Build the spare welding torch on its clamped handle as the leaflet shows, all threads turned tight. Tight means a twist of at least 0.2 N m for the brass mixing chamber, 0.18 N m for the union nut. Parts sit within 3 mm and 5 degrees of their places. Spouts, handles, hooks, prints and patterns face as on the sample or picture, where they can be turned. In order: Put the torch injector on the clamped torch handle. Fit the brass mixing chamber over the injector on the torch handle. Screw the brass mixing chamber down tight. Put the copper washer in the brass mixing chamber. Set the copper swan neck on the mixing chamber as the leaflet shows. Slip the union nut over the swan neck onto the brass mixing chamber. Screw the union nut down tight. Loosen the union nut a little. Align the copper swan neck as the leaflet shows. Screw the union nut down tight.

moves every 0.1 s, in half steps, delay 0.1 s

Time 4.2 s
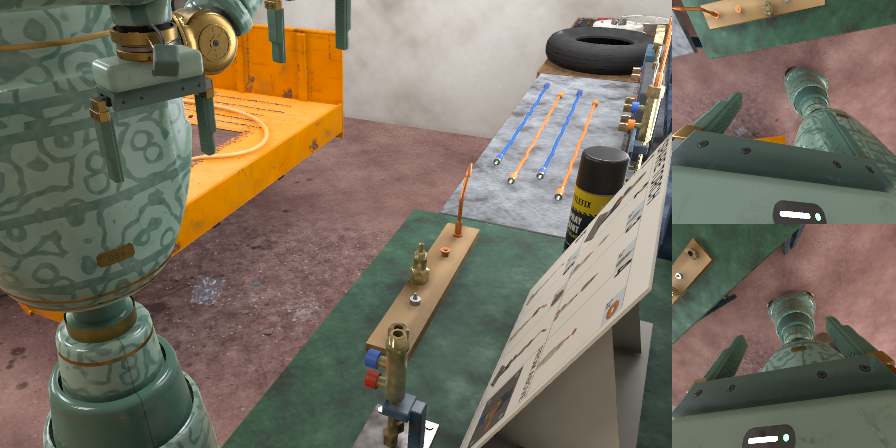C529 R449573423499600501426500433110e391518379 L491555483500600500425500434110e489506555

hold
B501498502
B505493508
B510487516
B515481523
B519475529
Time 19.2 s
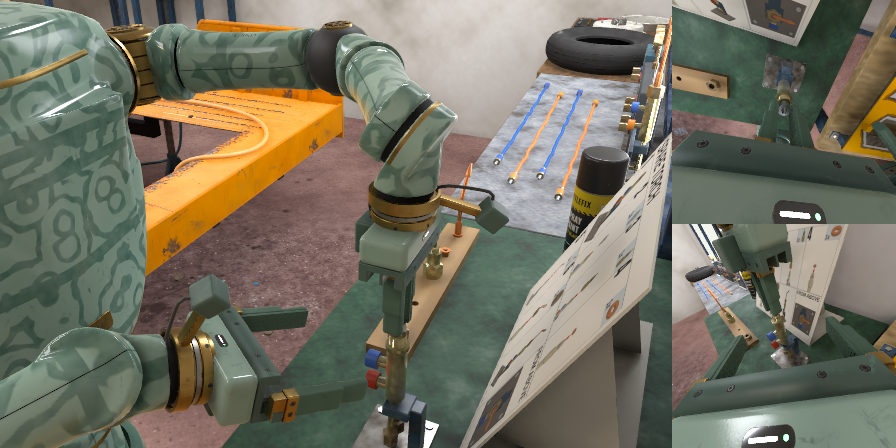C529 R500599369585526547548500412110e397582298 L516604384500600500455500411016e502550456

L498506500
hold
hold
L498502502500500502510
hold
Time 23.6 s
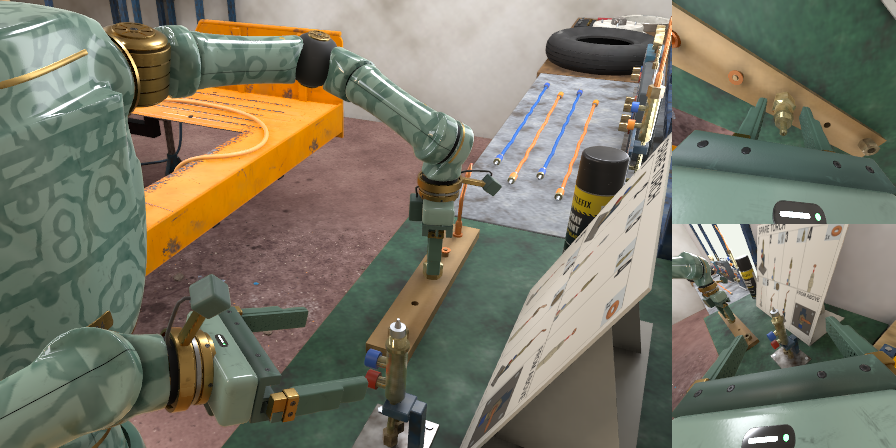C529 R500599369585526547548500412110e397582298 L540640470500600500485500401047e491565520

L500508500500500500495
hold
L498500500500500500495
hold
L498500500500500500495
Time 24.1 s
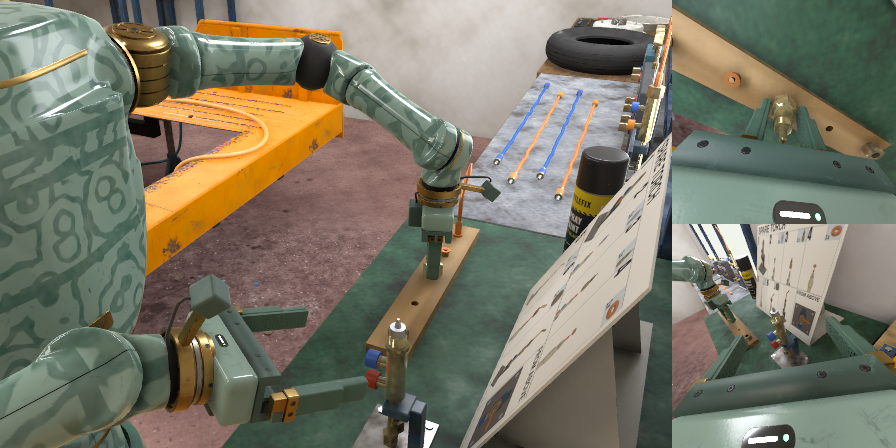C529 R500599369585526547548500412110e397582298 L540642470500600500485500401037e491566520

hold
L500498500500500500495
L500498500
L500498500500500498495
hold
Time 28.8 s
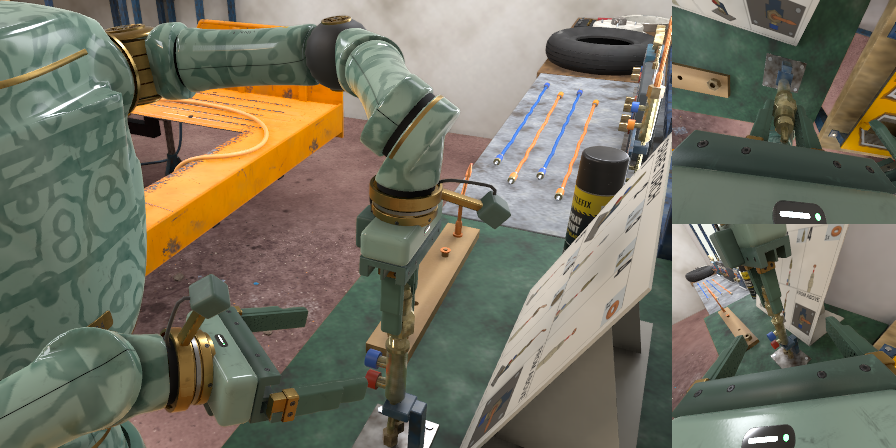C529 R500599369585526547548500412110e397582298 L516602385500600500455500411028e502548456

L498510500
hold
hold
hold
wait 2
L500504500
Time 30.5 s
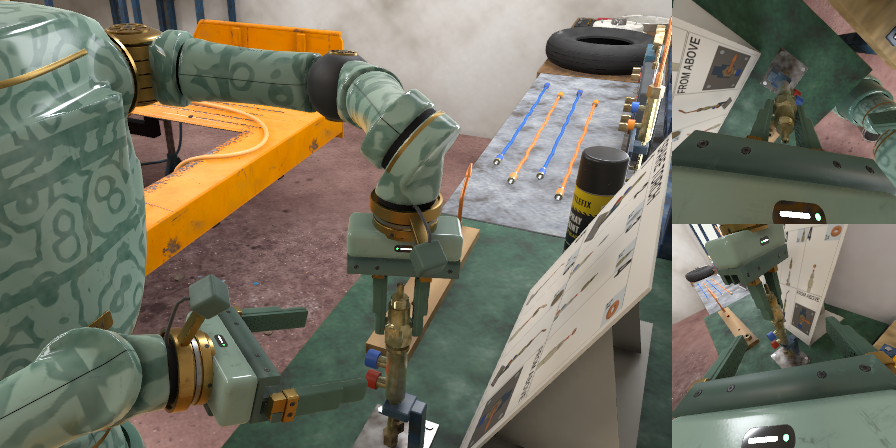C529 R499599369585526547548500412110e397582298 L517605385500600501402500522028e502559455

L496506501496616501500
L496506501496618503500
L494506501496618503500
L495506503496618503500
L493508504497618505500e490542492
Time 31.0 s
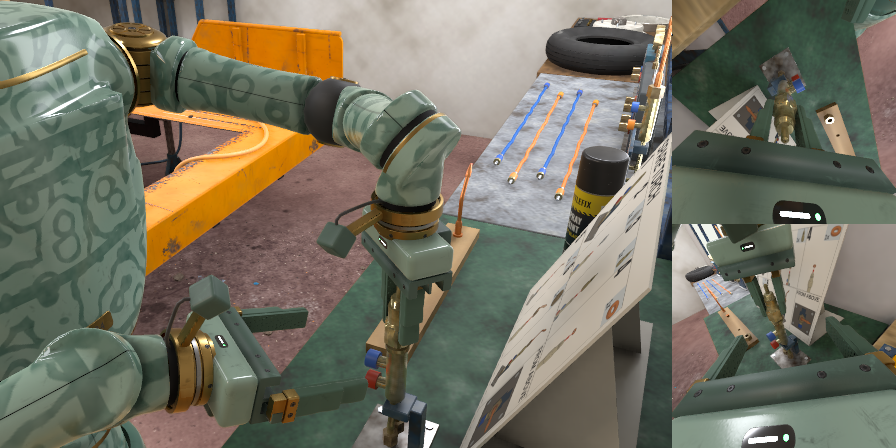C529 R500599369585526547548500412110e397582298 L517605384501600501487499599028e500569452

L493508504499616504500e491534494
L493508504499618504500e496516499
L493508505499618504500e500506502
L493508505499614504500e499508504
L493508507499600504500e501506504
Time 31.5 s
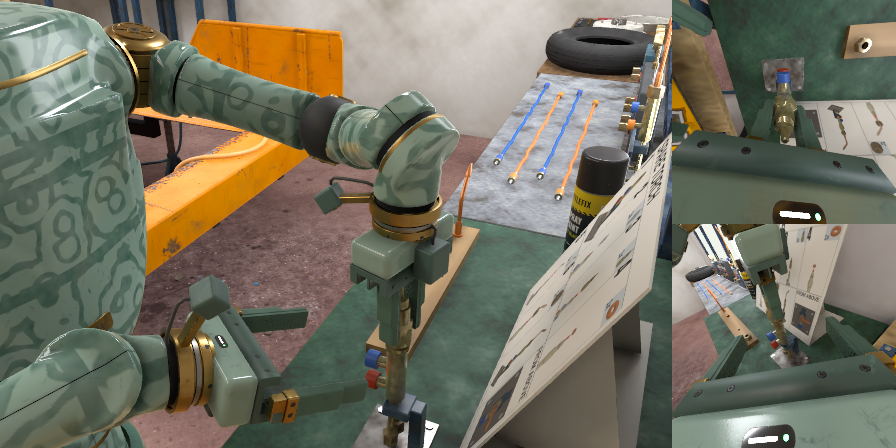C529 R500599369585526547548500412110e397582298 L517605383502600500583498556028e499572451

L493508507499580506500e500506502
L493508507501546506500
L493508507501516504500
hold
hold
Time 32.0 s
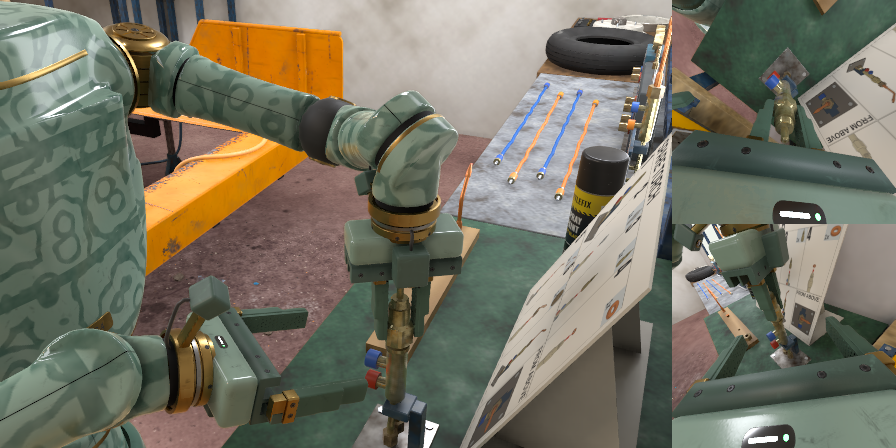C529 R500599369585526547548500412110e397582297 L517605383502600499599498511028e499573451

L496508509501500504512
hold
L495504507501500504500
hold
L500498498500494502500
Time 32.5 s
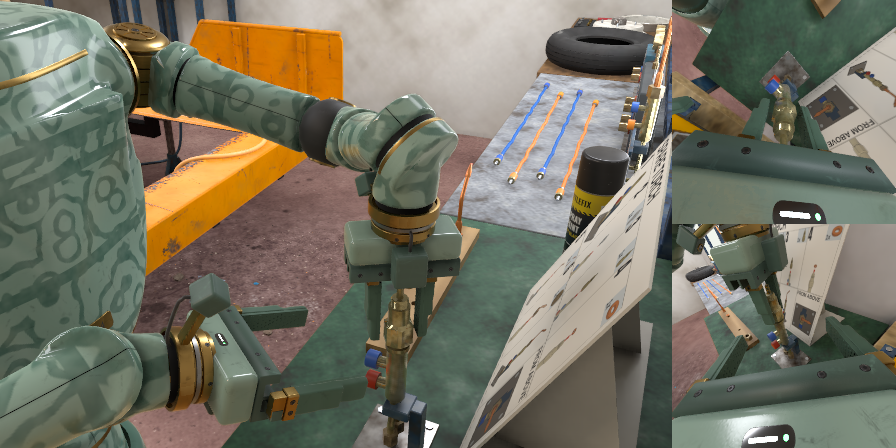C529 R500599370585526547548500412110e397582298 L516606385500600500599500510040e499574452

L499494496500464500500
L501492496502428500500
L502492498502404500500
L500496500500390500500
L500498500500384500500
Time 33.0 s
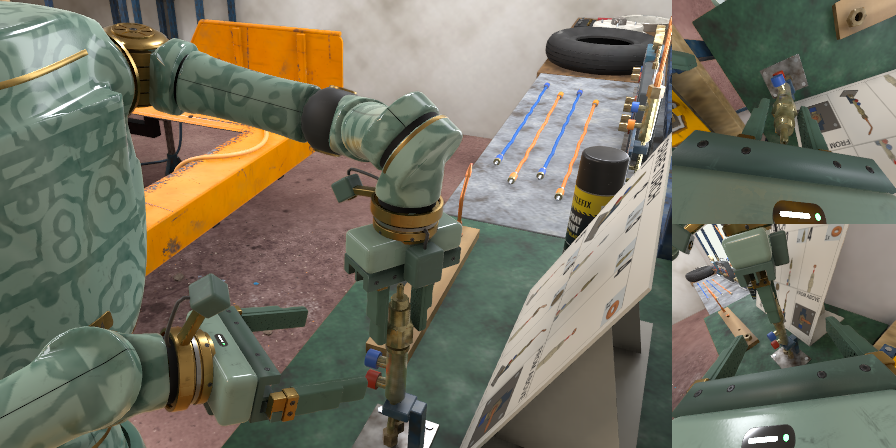C529 R500599369585526547548500412110e397582298 L516605384500600500583500555040e500569452

L500498502502384500500
L500498500502384500500
L500498500502384500500
L500496500500386500500
L500496500500384500500
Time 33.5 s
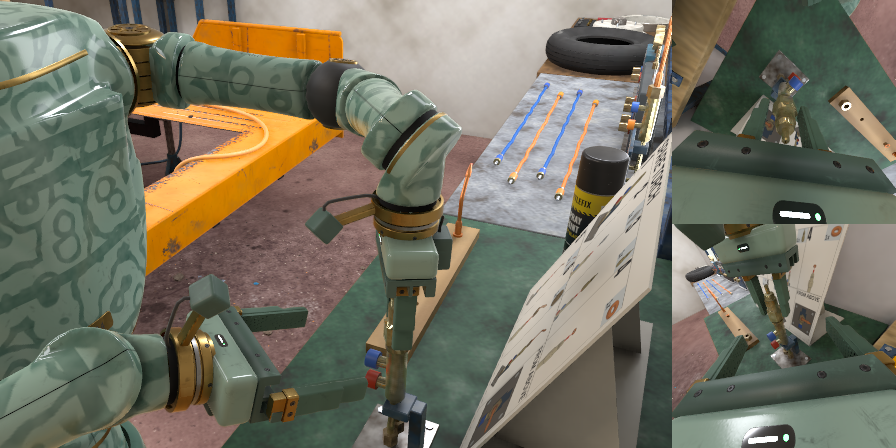C529 R500599369585526547548500412110e397582297 L517605384500600500477500597040e502558455

L498498500502384500500
L498498500502386500500
L498498500500384500500
L500498500500386500500
L500498500500386502500
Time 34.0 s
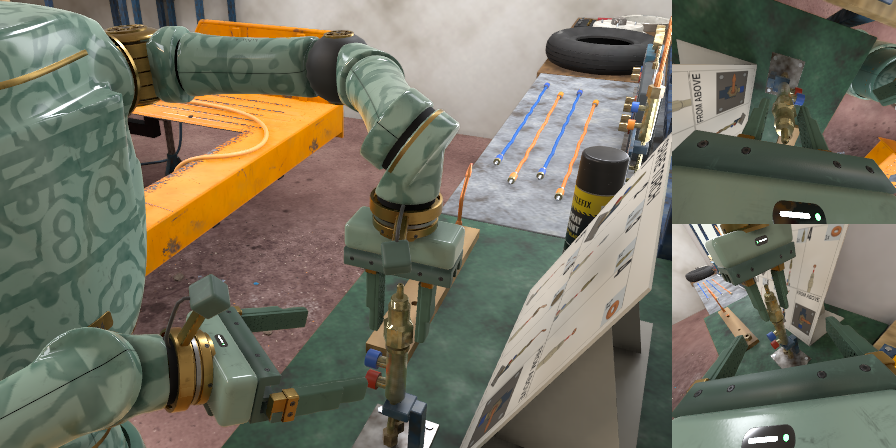C529 R500599369585526547548500412110e397582297 L516605384500600500402500522040e502550455

L498498500500384502500
L498498500500384500500
L498498498500386500500
L500498500500400502500
L500498500500422502495
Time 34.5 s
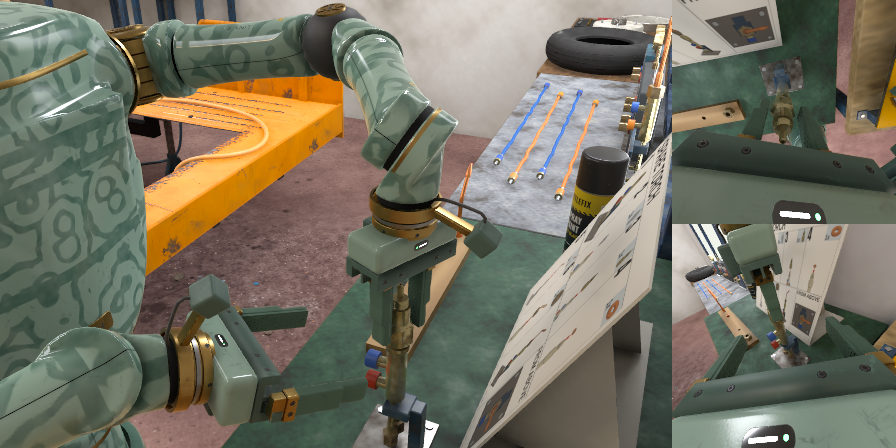C529 R500599369585526547548500412110e397582297 L516605384500600500436500424040e501542454

L500498500500456500500
L500498500500486500495
hold
L498500498500502500495
hold
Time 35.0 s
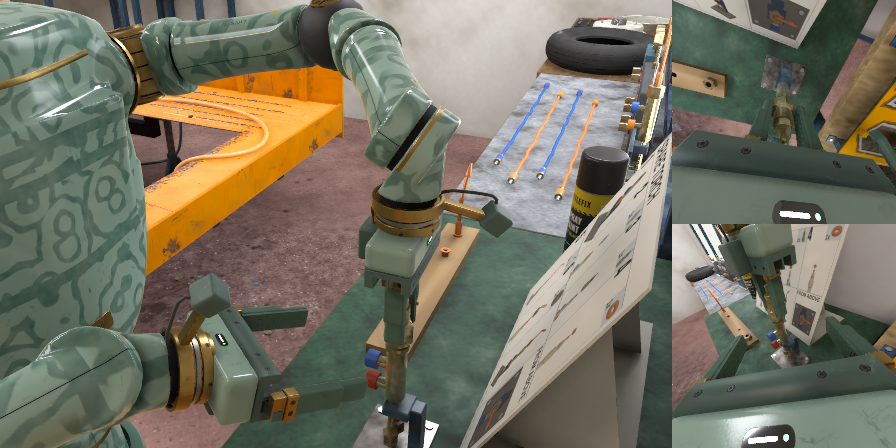C529 R500599369585526547548500412110e397582297 L517605384500600500460500408028e500540454

L495500497500506500500
L496500499500534500500
L496500499500570500495
L496500499498596500500
L496500499498610500500
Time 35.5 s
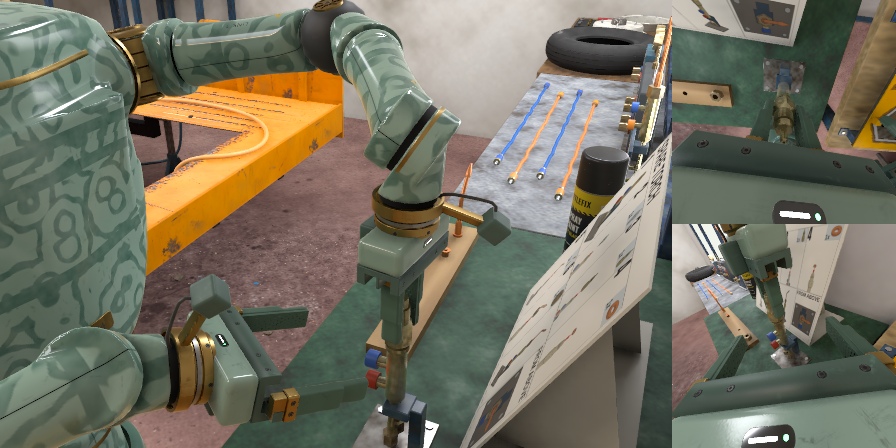C529 R500599369585526547548500412110e397582297 L517605384500600500437500422028e501543454

L498500500498616500500
L498502500498618500500
L498502502498618500500
L498502502498616500500
L500502502496618501500
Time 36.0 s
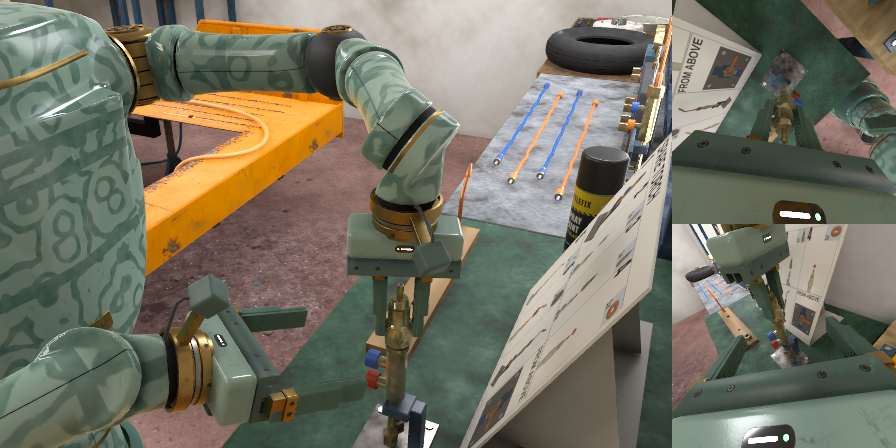C529 R499599369585526547548500412110e397582297 L516604384500600501402500519028e502551455

L500502502496618501500
L502502502498618500500
L502504502498618500500
L502504502498618502500
L502504502498618502500
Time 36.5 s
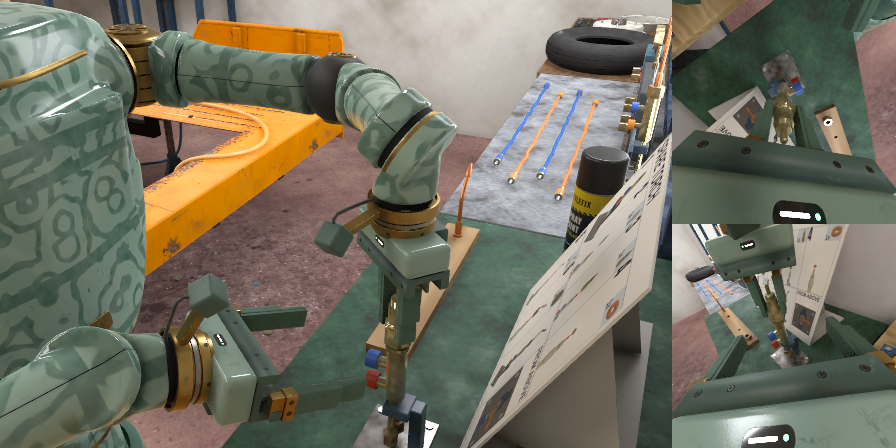C529 R499599369585526547548500412110e397582298 L516604384501600501485499599028e502561454

L502504502496618503500
L502504500496618503500
L502504500498618502500
L502506500496614503500
L502506498496604503500
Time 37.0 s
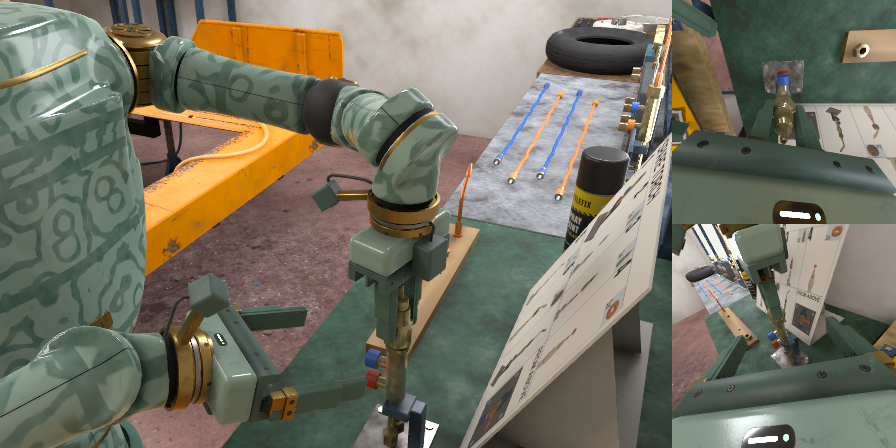C529 R499599369585526547548500412110e397582298 L516604384501600501581499558028e500569452

L500506498499586504500
L500506498499550504500
hold
hold
hold
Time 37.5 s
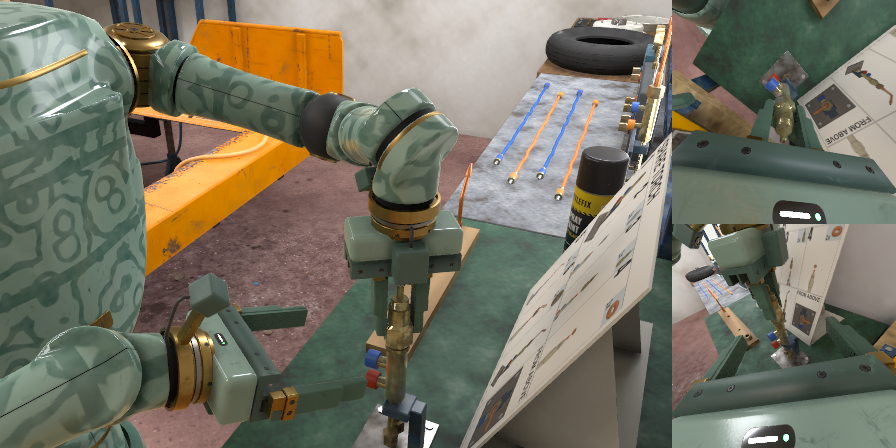C529 R499599369585526547548500412110e397582298 L517604384502600501599498511028e499572451

L497506496499496504512
L497506496499488504500
L500502500498462502500
L500498502500434500500
L500498502500410500500
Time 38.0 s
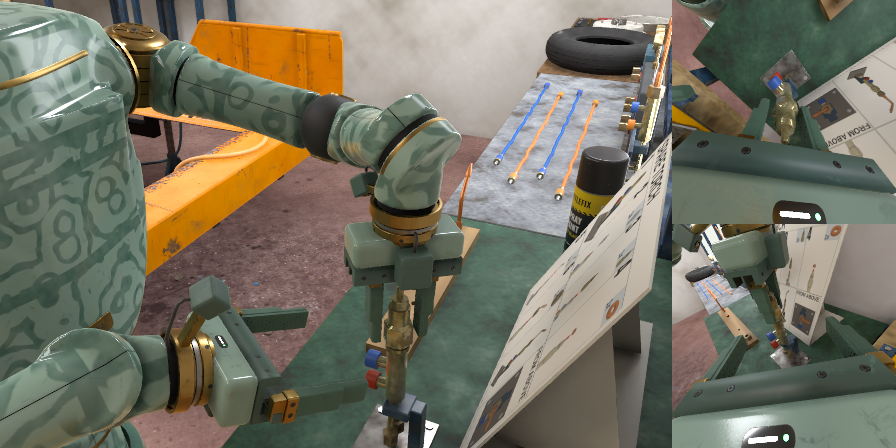C529 R500599369585526547548500412110e397582297 L516605384500600500597500525040e500571452

L500496500500392500500
L500498500502384500500
L500498500502384500500
L498498500500386500500e505476503
L498498500500384500500
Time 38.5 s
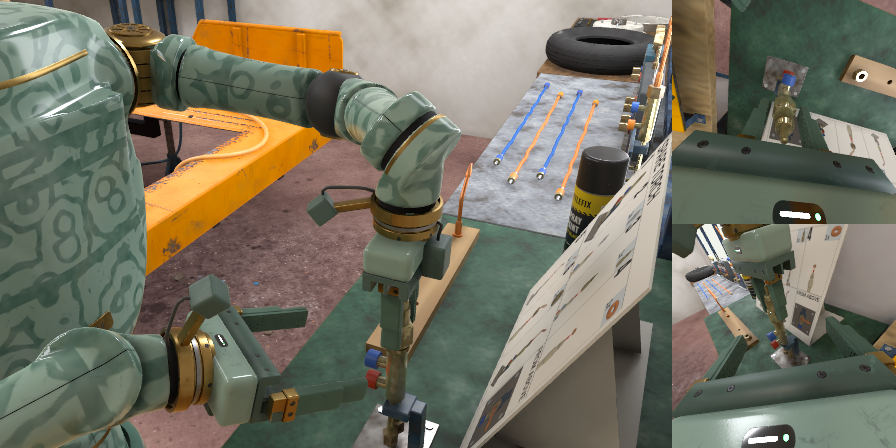C529 R500599369585526547548500412110e397582297 L517605384500600500531500595040e502563454

L500498500500384500500
L500498500502384500500
L500496500502384502500
L500496498500384500500
L500498500500384500500
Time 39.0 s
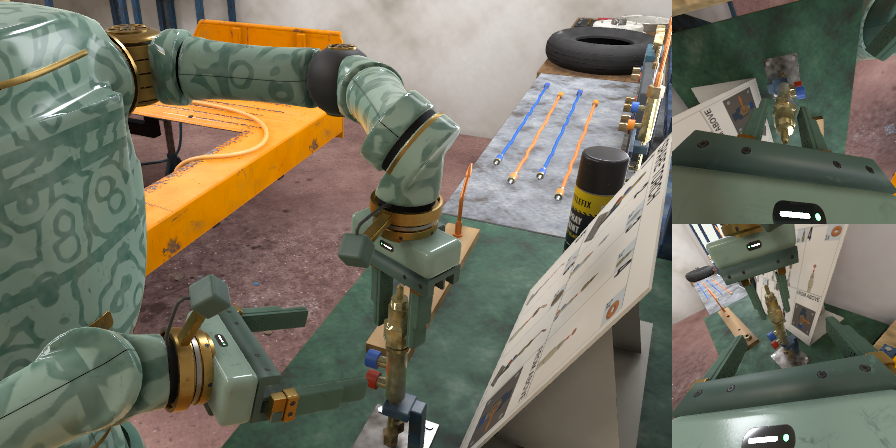C529 R500599369585526547548500412110e397582298 L516605384500600500429500570040e502555455

L498498500500384500500
L498498500500384500500
L498498498500384502500
L500498500500386502500
L500498500500388500500
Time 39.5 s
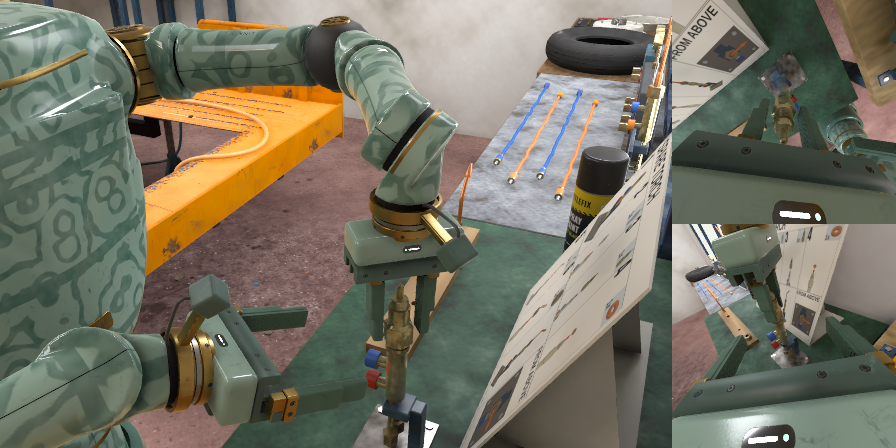C529 R500599369585526547548500412110e397582298 L516605384500600500406500467040e502547455

L498498500500402500500
L498498500500420502495
L500498500500454502500
L500498500500484500495
hold
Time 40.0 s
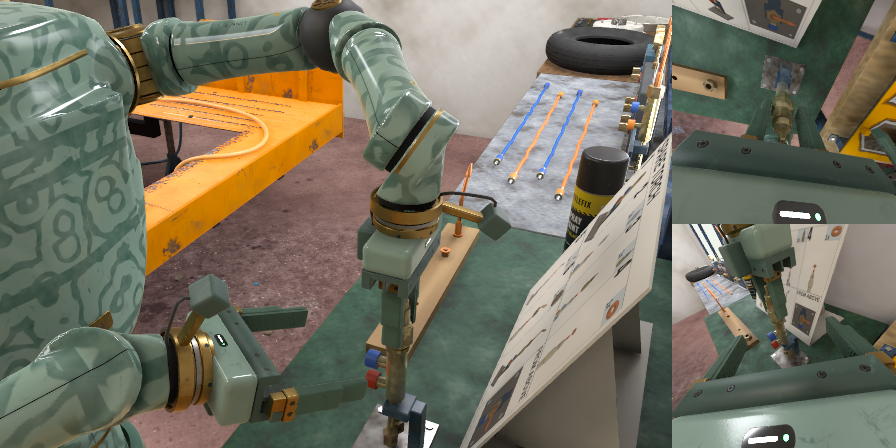C529 R500599369585526547548500412110e397582298 L516605384500600500459500409035e500541454

L498498498500502500495
hold
L497498496500506500495
L497498496498536500500
L498500498498570500500
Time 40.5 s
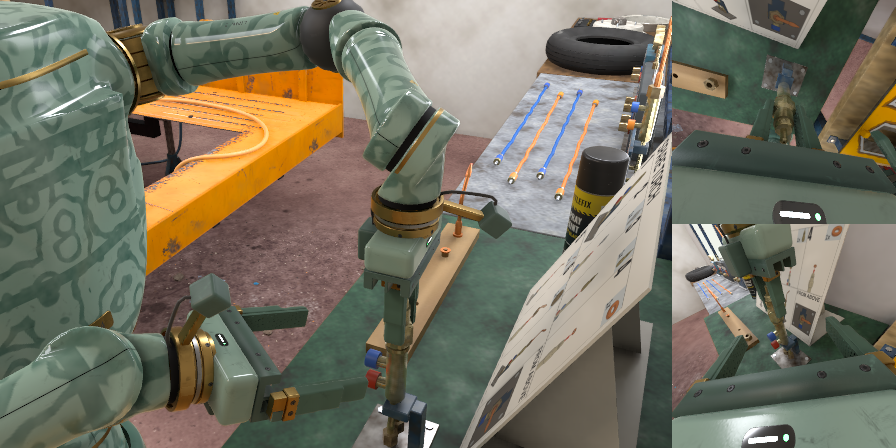C529 R500599369585526547548500412110e397582298 L517605384500600500458501409028e500541454

L498500498500596500500
L498500498498610500500
L498500500498616500500
L498500500498618500500e503524505
L498502500498618500500
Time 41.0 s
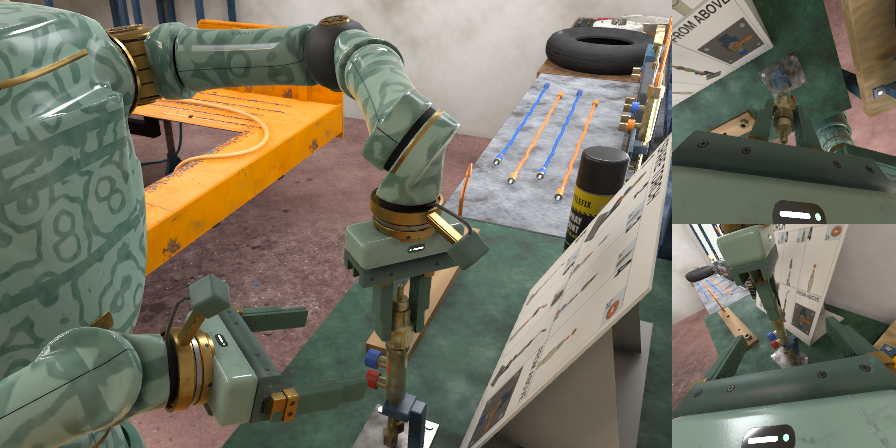C529 R500599369585526547548500412110e397582297 L516605384500600501403500474028e502548455

L500502502498616500500
L500502502498618500500
L500502502498618502500
L500502502498616502500
L502502502498616502500
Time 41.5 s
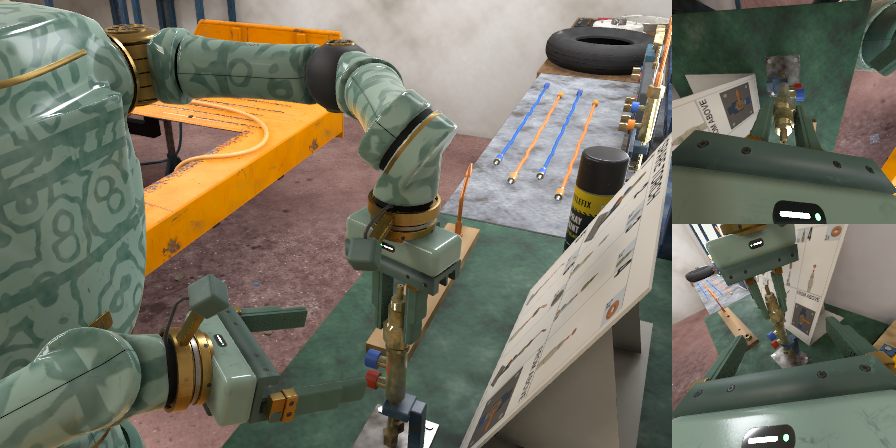C529 R499599369585526547548500412110e397582298 L516605384501600501435500576028e502556455

L502504502498614502500
L502504502498616502500
L502504502498616502500
L502504500498618502500
L502504500498616502500
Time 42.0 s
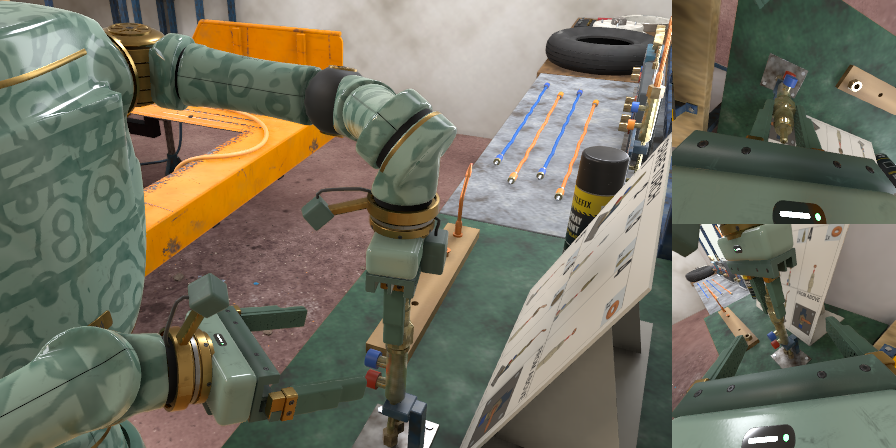C529 R499599369585526547548500412110e397582298 L516605384501600501540499592028e501564454

L502504500499614504500
L500506498499602504500e489536488
L500506498499584504500
L500506498498548502500
L498506498498516502500
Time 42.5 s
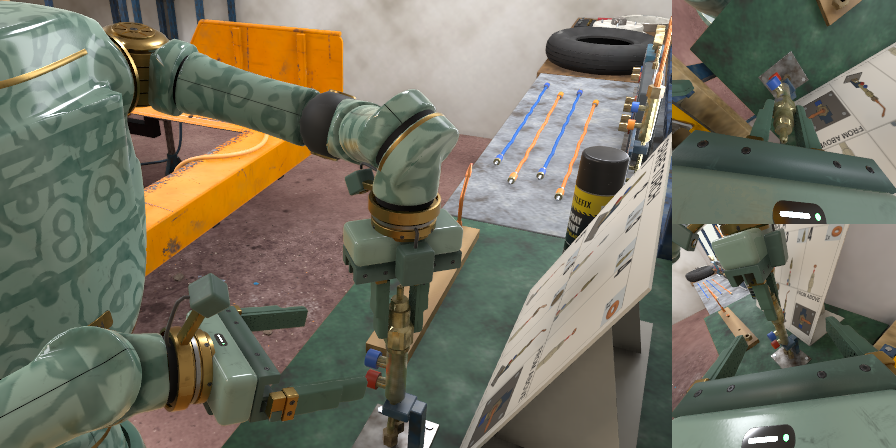C529 R499599369585526547548500412110e397582298 L517604384501600501598498517028e499572451

hold
hold
L498506498499494504512
L498506498498486502500
L500504498498462502500
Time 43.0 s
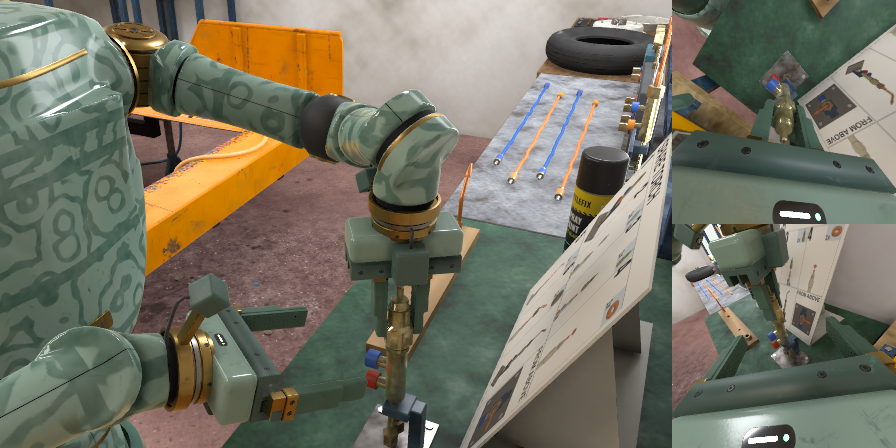C529 R499599369585526547548500412110e397582298 L517604384501600501599499511031e499572451

L500498500500432502500
L498496500500406500500
L500498500500392500500
L500498500500388500500
L500498500502384500500
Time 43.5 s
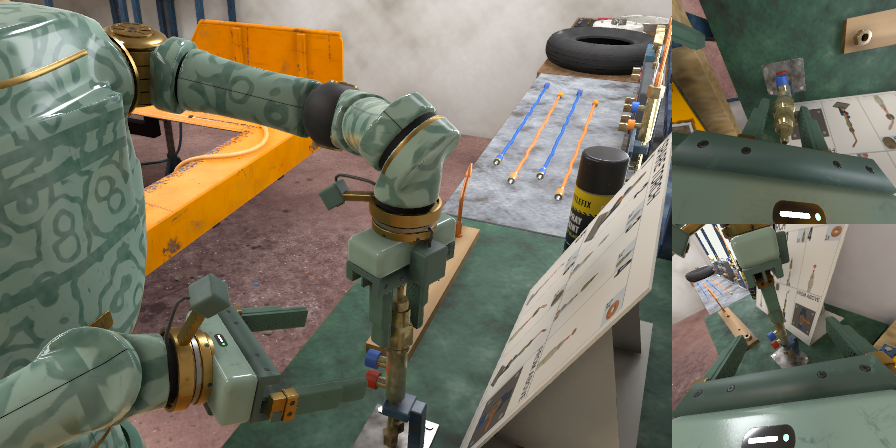C529 R499599369585526547548500412110e397582297 L516605384500600500569500572040e501567453

L498498500502382500500
L498498500500384500500
L500496500500386500500
L500498500502384500500
L500498500502384500500
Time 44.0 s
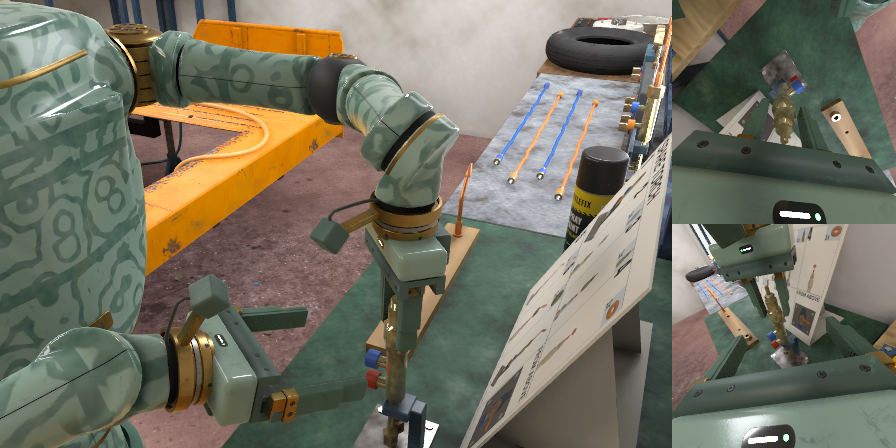C529 R500599369585526547548500412110e397582298 L516605384500600500466500594040e502558455

L500498498500384500500
L500498500500384500500
L498498500500386500500
L498498500500384500500
L498498500500384502500
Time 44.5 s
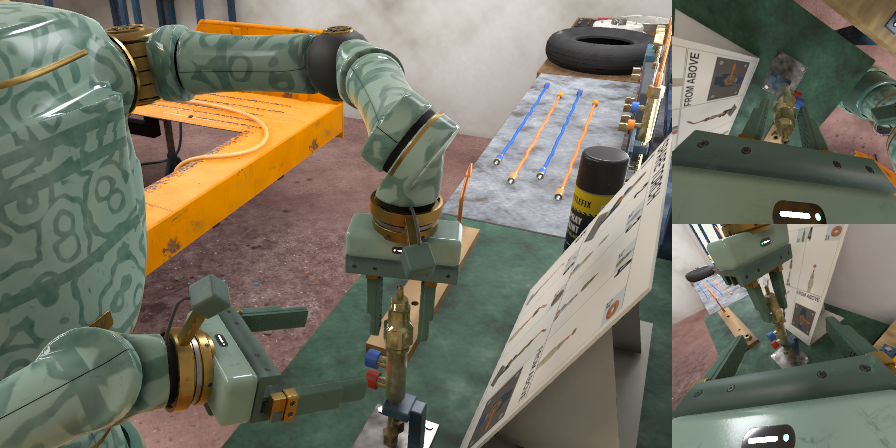C529 R500599369585526547548500412110e397582298 L517605384501600500401501511040e502550455

L500496500500384502500
L500496500500388500500
L500498500500402500500
L498498500500422502495
L498498500500454500500
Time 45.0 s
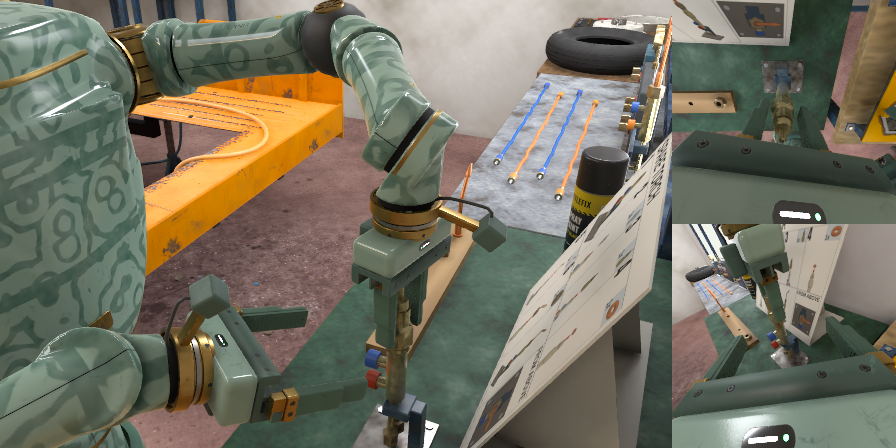C529 R500599369585526547548500412110e397582298 L516605384500600500442500419040e501542454

L500500500500486500495
L500500500
L498500498500502500495
hold
L497500496500500500495
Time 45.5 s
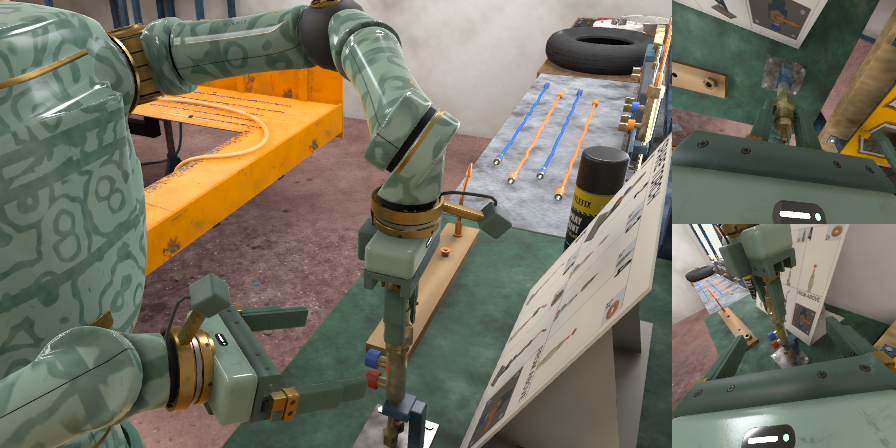C529 R500599369585526547548500412110e397582298 L517605384500600500460500408028e500541454

hold
L497500496498506500500
L497500496498536500500
L498500498498570500500
L498500498498596500500
L498500498498610500500
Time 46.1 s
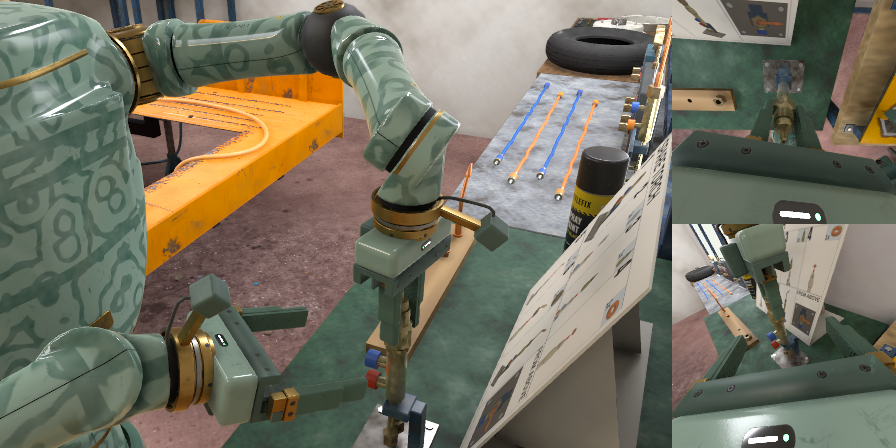C529 R500599369585526547548500412110e397582298 L517605384500600501423500437028e501545454

L498500498498616500500
L498502500498618500500
L498502500498616500500
L500502500498616500500
L500502500496618501500
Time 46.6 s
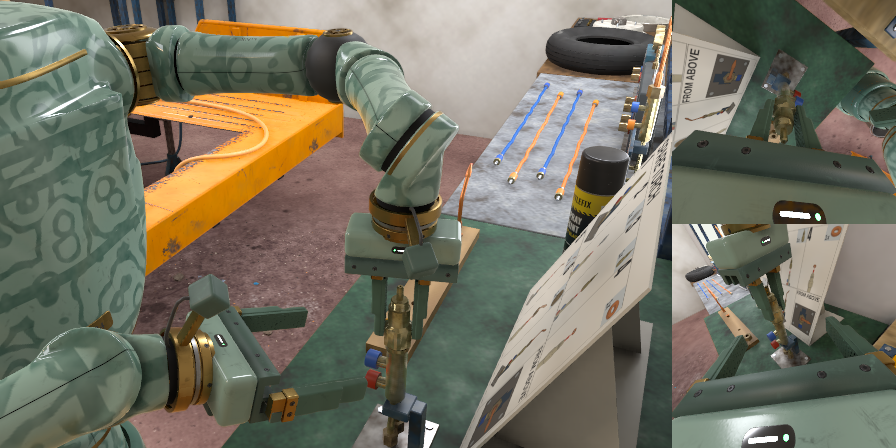C529 R499599369585526547548500412110e397582297 L516605384501600501404500529028e502552455

L500502502496618503500
L500502502496618503500
L502504502498620502500
L502504502498618502500
L502504502498616502500
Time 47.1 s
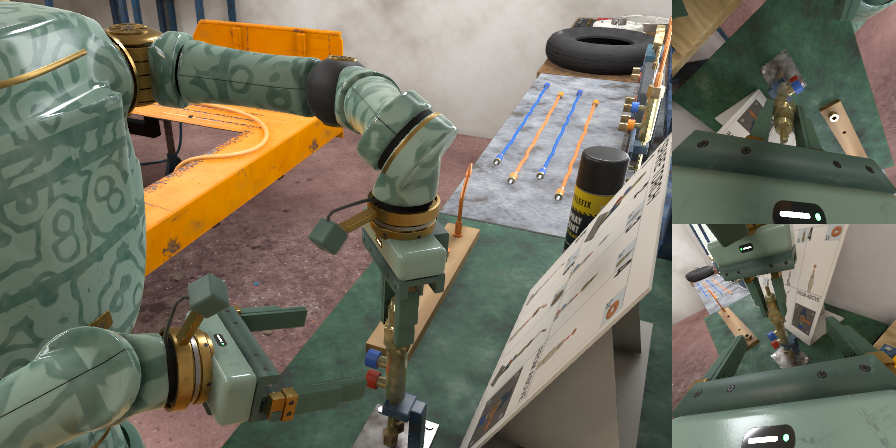C529 R499599369585526547548500412110e397582298 L516605384501600501485500599028e502560454

L502504500498618502500
L502504500498618502500
L502504500498618502500
L500506500499614504500
L500506500499604504500
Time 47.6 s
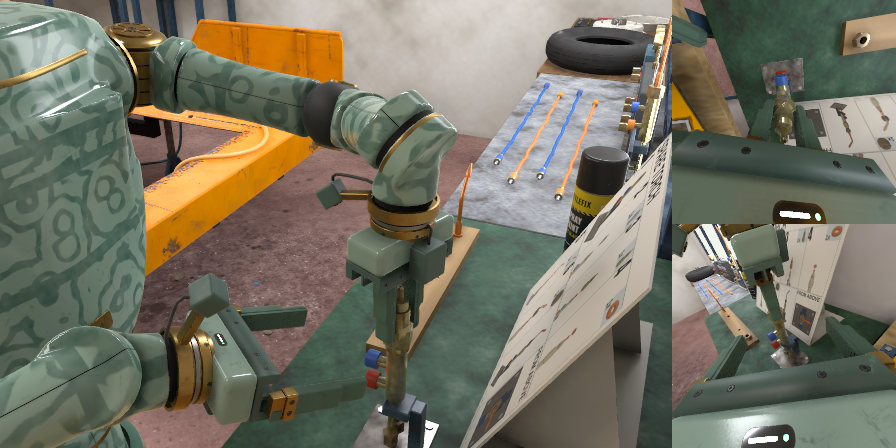C529 R499599369585526547548500412110e397582298 L516605384501600501587499549028e500569452

L500506498499586504500
L500506498499550504500
L498506498499518504500
hold
hold
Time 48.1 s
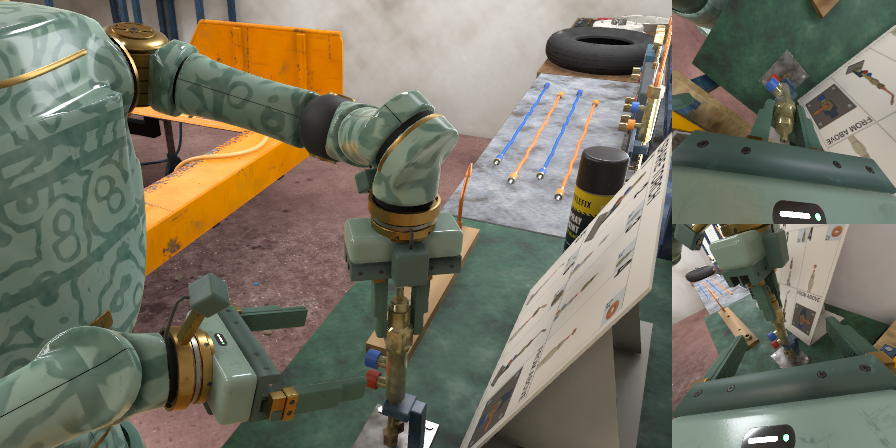C529 R499599369585526547548500412110e397582298 L517605384502600501599498510028e499572451

L498506498499496504512
L498506498499488504500
L500504498498462502500
L500498500500432500500
L498498502500408500500
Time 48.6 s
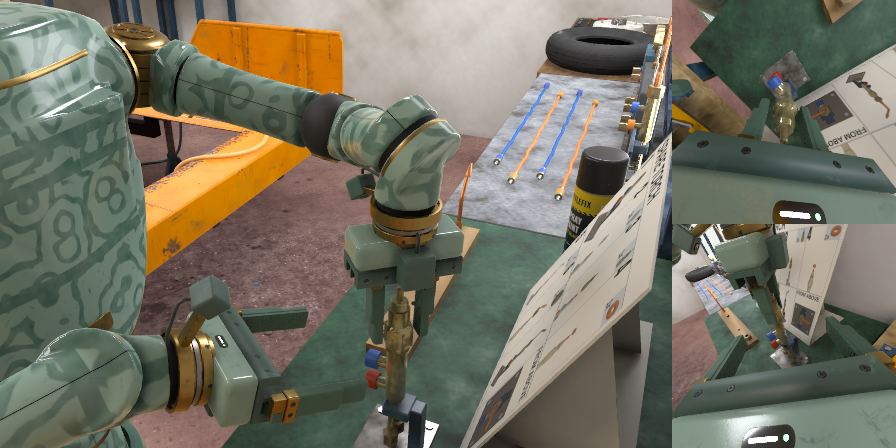C529 R500599369585526547548500412110e397582297 L516605384500600500592499539040e500570452

L500498500500392500500
L500498500500386500500
L500496500502386500500
L500496500502386500500
L500498500500384500500
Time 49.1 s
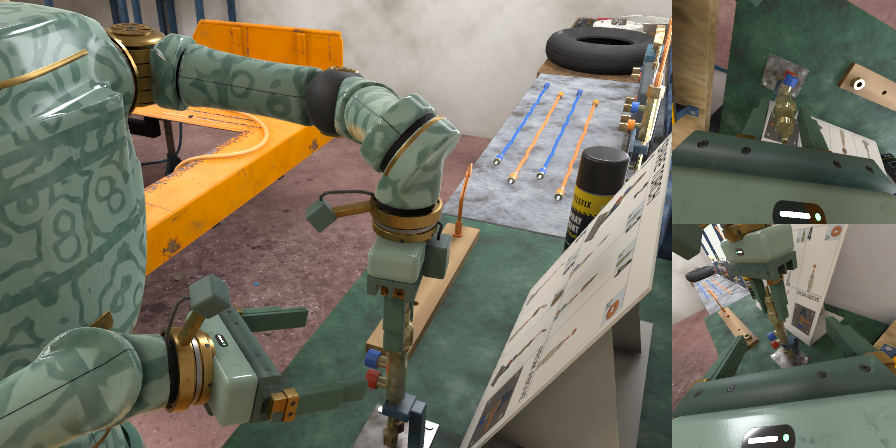C529 R500599369585526547548500412110e397582297 L517605384500600500521499598040e501563454

L500498500500382500500
L500498500500384500500
L498498500500384500500
L498498500500384502500
L500498500500384502500
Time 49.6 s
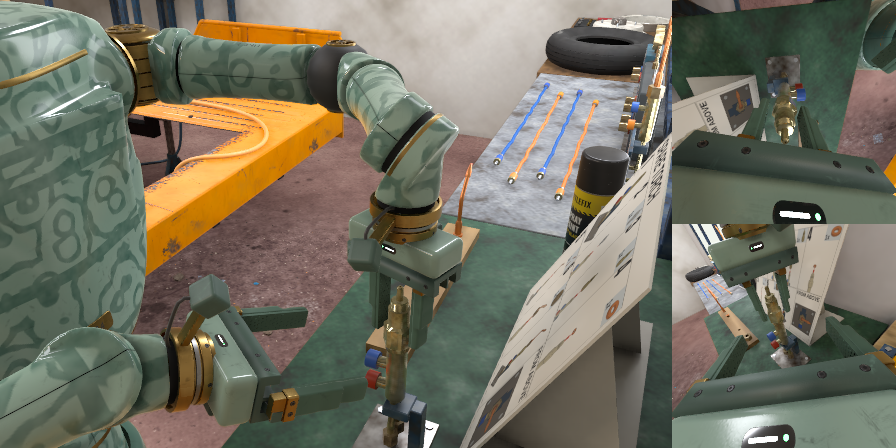C529 R500599369585526547548500412110e397582298 L516605384500600500421500562040e502555455

L500498500502386500500
L498498500502384500500
L498498498500382500500
L500498500500384500500
L500496500500386502500
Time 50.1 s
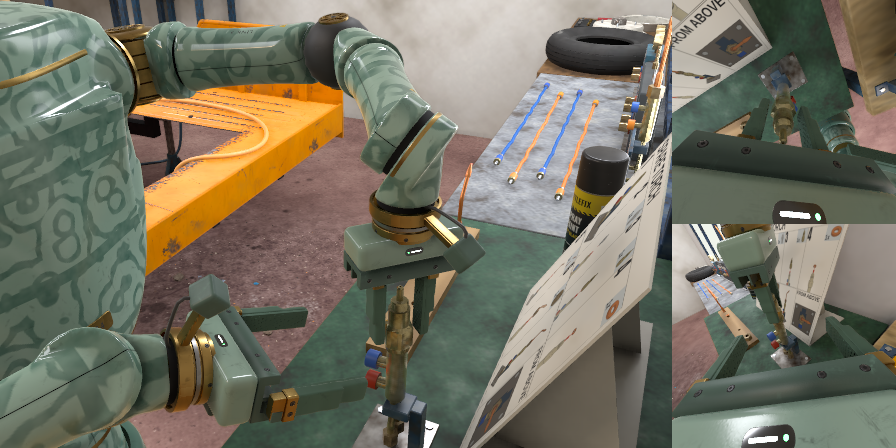C529 R500599369585526547548500412110e397582298 L516606384500600500415501447040e501545455

L500496500500400502500
L498498500500422500495
L498500500500454500500
L498498500500484500495
hold
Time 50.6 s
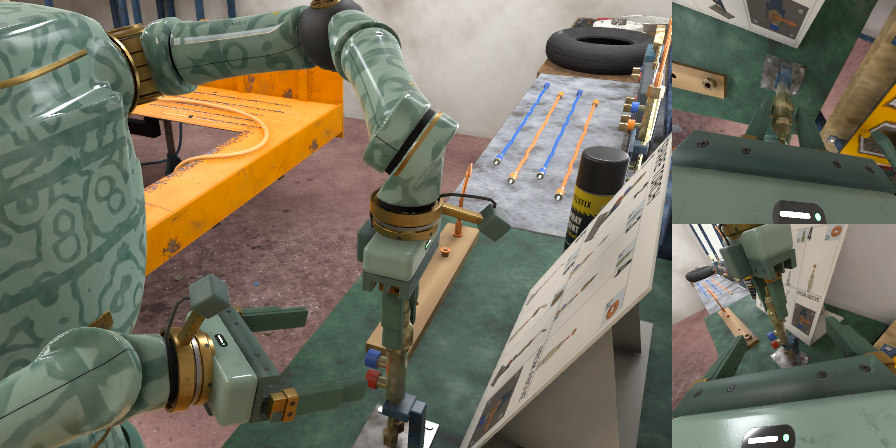C529 R500599369585526547548500412110e397582298 L517605384500600500460500408031e500541454

L498498498500502500495
hold
L497498496498502500495
hold
L497498496498506500500
L497500496498534500500
